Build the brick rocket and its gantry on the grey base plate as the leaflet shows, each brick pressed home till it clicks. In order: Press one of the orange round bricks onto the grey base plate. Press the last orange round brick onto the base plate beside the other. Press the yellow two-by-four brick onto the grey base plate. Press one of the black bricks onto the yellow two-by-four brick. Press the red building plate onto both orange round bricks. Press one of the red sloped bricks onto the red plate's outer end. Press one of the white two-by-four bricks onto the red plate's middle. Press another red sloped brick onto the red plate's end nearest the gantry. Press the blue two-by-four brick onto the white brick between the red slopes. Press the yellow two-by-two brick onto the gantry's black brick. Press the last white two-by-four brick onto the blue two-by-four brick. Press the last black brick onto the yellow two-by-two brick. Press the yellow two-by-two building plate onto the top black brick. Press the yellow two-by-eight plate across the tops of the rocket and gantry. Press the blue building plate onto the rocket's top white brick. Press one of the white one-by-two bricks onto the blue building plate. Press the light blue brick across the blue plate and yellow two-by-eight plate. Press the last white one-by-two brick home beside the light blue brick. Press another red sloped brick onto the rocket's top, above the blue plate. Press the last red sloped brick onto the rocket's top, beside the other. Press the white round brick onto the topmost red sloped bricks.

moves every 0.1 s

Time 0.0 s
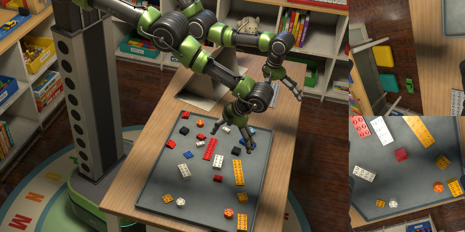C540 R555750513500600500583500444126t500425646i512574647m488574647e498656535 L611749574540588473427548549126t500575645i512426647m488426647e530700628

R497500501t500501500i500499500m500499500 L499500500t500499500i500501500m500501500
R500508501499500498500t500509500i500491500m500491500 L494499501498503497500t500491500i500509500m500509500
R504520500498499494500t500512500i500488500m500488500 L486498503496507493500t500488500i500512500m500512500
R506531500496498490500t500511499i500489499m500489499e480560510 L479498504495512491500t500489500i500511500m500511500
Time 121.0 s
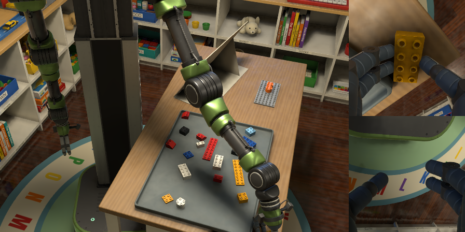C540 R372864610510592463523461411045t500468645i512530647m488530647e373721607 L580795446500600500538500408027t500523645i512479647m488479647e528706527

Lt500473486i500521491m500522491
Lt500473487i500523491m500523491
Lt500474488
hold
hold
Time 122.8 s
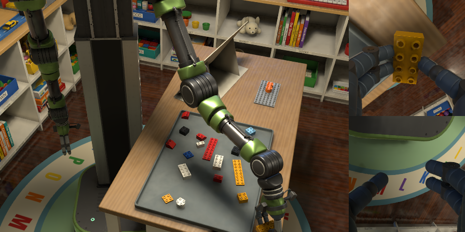C540 R372863610510592463523461411045t500468645i512530647m488530647e373720607 L580780446500600500538500408025t500521644i512479646m488479646e524710531

R499478501e497473509 L500475500e499478501
R499470501e494464519 L499468501t500475489m500524490e499475502
R499470501e495465516 L499468501e499474502
R500471501e497466513 L499469501e499473501
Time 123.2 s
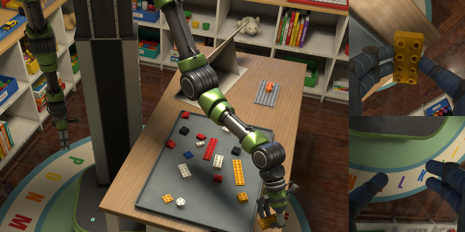C540 R372853610510592463523462411045t500468645i512530647m488530647e372711611 L580771446500600500538500408025t500521644i512479646m488479646e524702532

R500474501e499470505 L500472501e500472500
R500474500e499470505 L500472500e500472500
R499475500e499470504 L500473500e500473500
R499476500e499472502 L499474500e500473500
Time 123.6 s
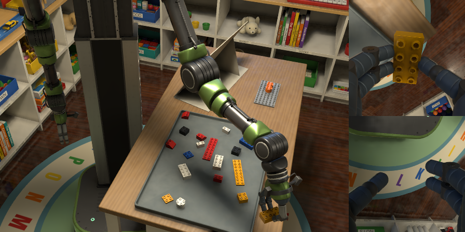C540 R372844610510592463523462411045t500468645i512530647m488530647e372702611 L580762446500600500538500408025t500521644i512479646m488479646e524693532

R499480501e502476493 L499478501e500473500
R500487501e504484487 L499485501e500477500
hold
hold
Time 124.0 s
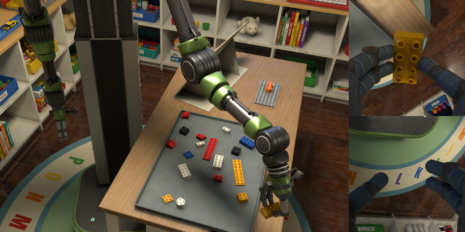C540 R372839610510592463523461411045t500468645i512530647m488530647e373696607 L580757446500600500538500408025t500521644i512479646m488479646e524686531

hold
hold
hold
B499500500
R499502501 B492501500
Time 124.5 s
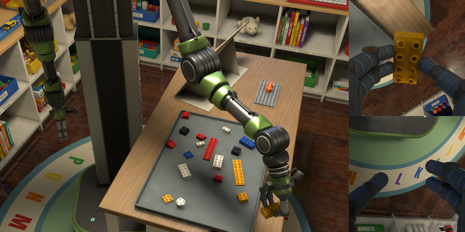C540 R372839610510592463523461411045t500468645i512530647m488530647e373696607 L580757446500600500538500408025t500521644i512479646m488479646e524685532

B479504500
B465507500
B453508501
B445509501
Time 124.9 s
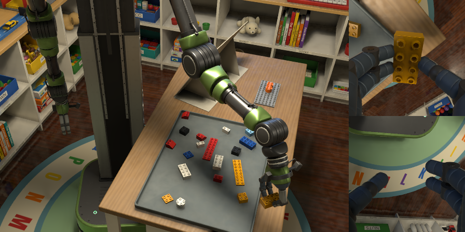C540 R374839624510592463523462411045t500468645i512530647m488530647e375696621 L582757459500600501538501408025t500521644i512479646m488479646e526686546

L500498504499500500500 B442510501
B442511500
B446510500
B454508501
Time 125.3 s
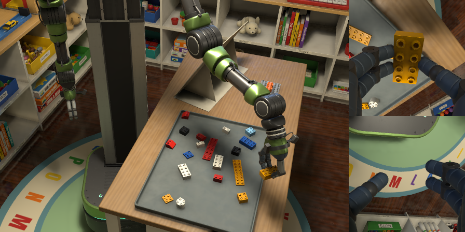C540 R377839650510592462524461411045t500468645i512530647m488530647e378696647 L585756487500600500539500408025t500521644i512479646m488479646e529685571

B464506501
B477504500
Lt500476490i500524490m500525489 B491502500
hold
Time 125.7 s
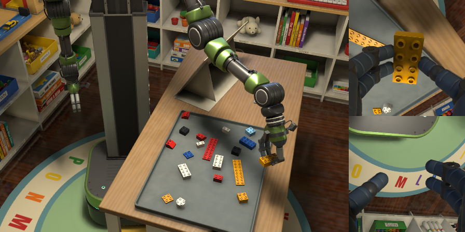C540 R378839661510592462524461411045t500468645i512530647m488530647e379696658 L587756499500600499539499408025t500521644i512479646m488479646e531685582

hold
hold
hold
hold
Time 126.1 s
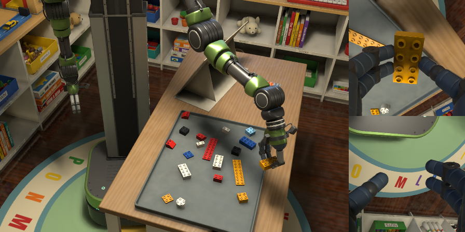C540 R378839659510592463524462411045t500468645i512530647m488530647e379696657 L587757496500600500539500408025t500521644i512479646m488479646e531685582

L502502517500502500500
L504507530500505500500
L507512547500508500500
L509515561500510500500
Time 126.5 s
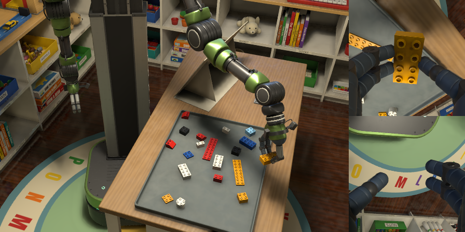C540 R378839660510592463524461411045t500468645i512530647m488530647e379696657 L588758504500600500535500406025t500521644i512479646m488479646e530689588

L511517572500511500500
L511517578501512500500
L511517580501513500500
L511518580501513500500
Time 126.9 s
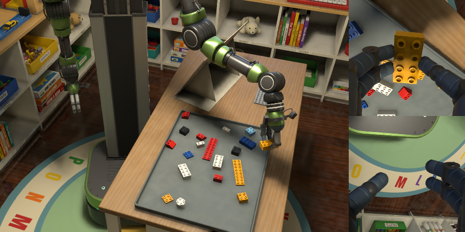C540 R378839660510592463524461411045t500468645i512530647m488530647e379696657 L593764528500600501522501403025t500521644i512479646m488479646e526696603

L512519579501513501500
L512519579501513501500
L512519579501513500500
L512519579501513500500
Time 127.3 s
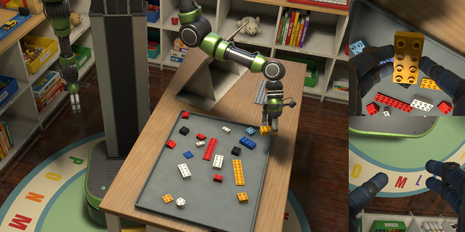C540 R378839660510592463524461411045t500468645i512530647m488530647e379696657 L598770554500600501508501400025t500521644i512479646m488479646e523699613

L512519579501513500500
L511518579501513500500
L511519580501513500500
L512519579501513500500
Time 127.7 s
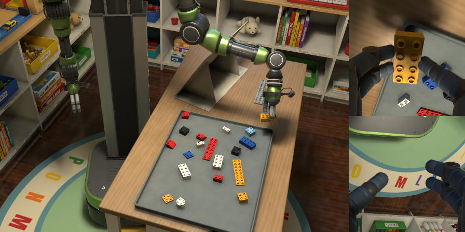C540 R378839660510592463524461411045t500468645i512530647m488530647e379696657 L602775579500600502493502400025t500521644i512479646m488479646e523700620

L512519579501513500500
L512518579501513500500
L511518579501513500500
L512518577501513500500
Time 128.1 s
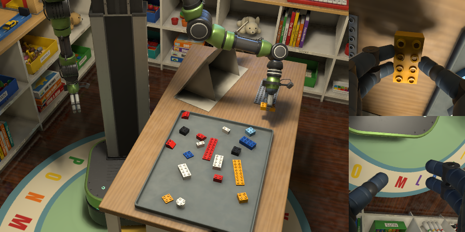C540 R378839660510592463524461411045t500468645i512530647m488530647e379696657 L607781605501600502479502402025t500521644i512479646m488479646e529698626

L510517570501511500500
L509516561501510500500
L506517545502507500500
L504518529501505500500
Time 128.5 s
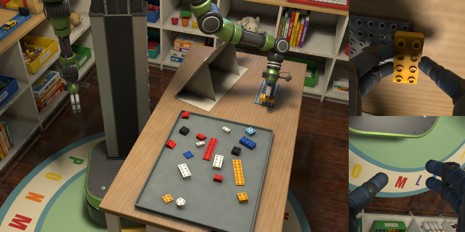C540 R378839660510592463524461411045t500468645i512530647m488530647e379696657 L611787625501600502468502405025t500521644i512479646m488479646e539694632

L501514514
L500508506
hold
L500501500501500500500
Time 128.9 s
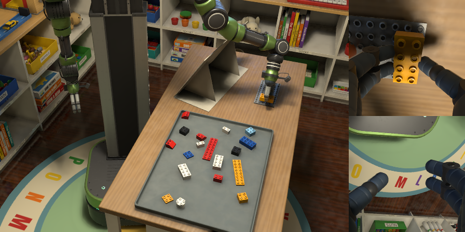C540 R378839660510592463524461411045t500468645i512530647m488530647e379696657 L612790629501600502466503406025t500521644i512479646m488479646e543692634

L500501500
hold
hold
L498501499500500499500
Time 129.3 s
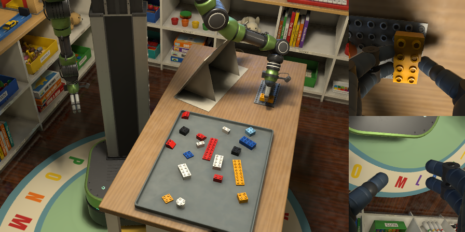C540 R378839660510592463524461411045t500468645i512530647m488530647e379696657 L612790629501600503466503406025t500521644i512479646m488479646e543692634

L495502498
L493503497500501498500
L493503497
L495502497
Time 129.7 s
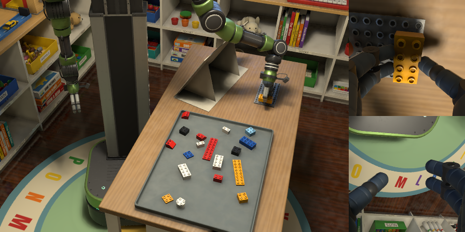C540 R378839660510592463524461411045t500468645i512530647m488530647e379696657 L610791628502600503465504406025t500521644i512479646m488479646e540694633

L497501498
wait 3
L499501500
hold
L499501499
hold
hold
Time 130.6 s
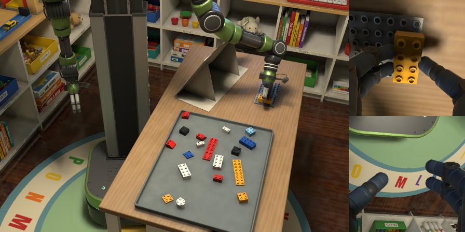C540 R378839660510592463524461411045t500468645i512530647m488530647e379696657 L609791628503600503465504406025t500521644i512479646m488479646e539694633

L500503499499500500500
L500504499499499500500
L500505500
L500505500
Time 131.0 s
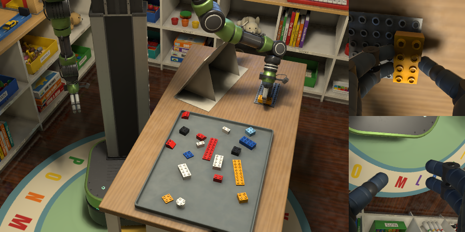C540 R378839660510592463524461411045t500468645i512530647m488530647e379696657 L609792628502600502465503406025t500521644i512479646m488479646e540694633

L500504499
L500503498500500500500
L500502499
L500503501
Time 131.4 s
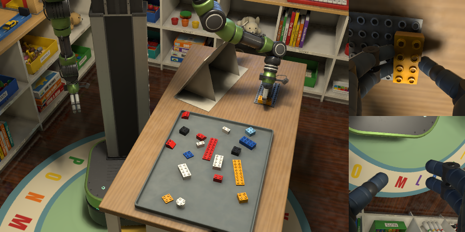C540 R378839660510592463524461411045t500468645i512530647m488530647e379696657 L610793628502600502466503406025t500521644i512479646m488479646e541693633

L499503501
L498503501
L498505500
L499507500
L499511500
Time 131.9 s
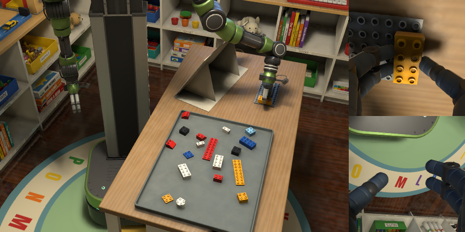C540 R378839660510592463524461411045t500468645i512530647m488530647e379696657 L610793628502600502466503406025t500522644i512480646m488480646e541693633

L499516500
L499520500
L499523500t500472488i500521492m500521492
L499523499
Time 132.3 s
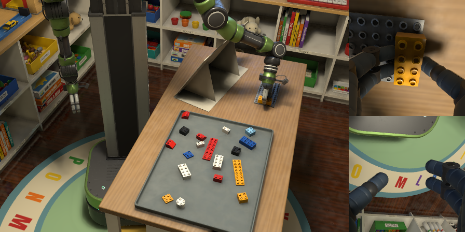C540 R378839660510592463524461411045t500468645i512530647m488530647e379696657 L610793628503600502466503406025t500523644i512481644m488481644e544691634

L498522499
hold
R502501500
hold
